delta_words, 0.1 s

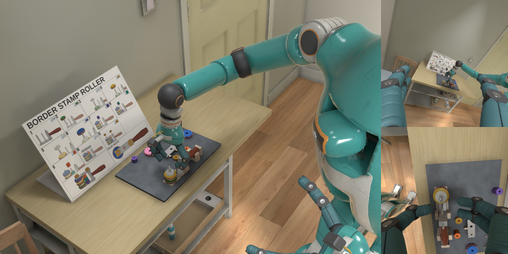R -110 920 993, -9 99 -5, -80 -4 60, 43, tips 0 -31 130, 12 29 131, -12 29 131. L 124 601 501, -69 7 72, 63 -43 65, 126, tips 0 75 145, 12 -74 147, -12 -74 147. Base. Camera 993, -3 62 78, 100 5 0

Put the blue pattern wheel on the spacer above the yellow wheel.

R right 9 up 10 away 40 cw 7 tipright 1 open 1t500500501i500500500m500500500 L right 0 B500500500
